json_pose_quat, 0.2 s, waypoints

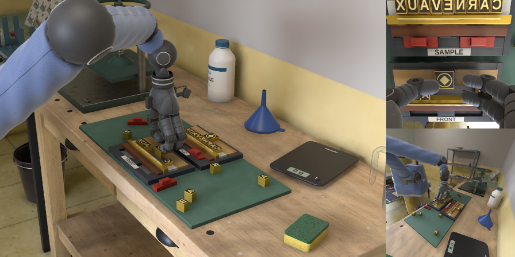R 538 -584 934, 1 0 -100, -56 -83 -1, 36, tips 0 -30 159, 15 29 160, -15 29 160. Base. Camera -680 -1281 1626, 81 41 -42, 45 -89 1
{"arm": {"position": [0.538, -0.584, 0.934], "rotation": [0.001, -0.956, 0.292, -0.005], "gripper": 0.036, "thumb": [0.000, -0.030, 0.159], "index": [0.015, 0.029, 0.160], "middle": [-0.015, 0.029, 0.160]}, "base": [0.000, 0.000, 0.000]}

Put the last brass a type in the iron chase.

{"arm": {"position": [0.501, -0.623, 0.947], "rotation": [0.001, -0.908, 0.419, -0.004], "gripper": 0.027, "thumb": [0.000, -0.026, 0.159], "index": [0.015, 0.024, 0.160], "middle": [-0.015, 0.024, 0.160]}, "base": [0.000, 0.000, -0.001]}
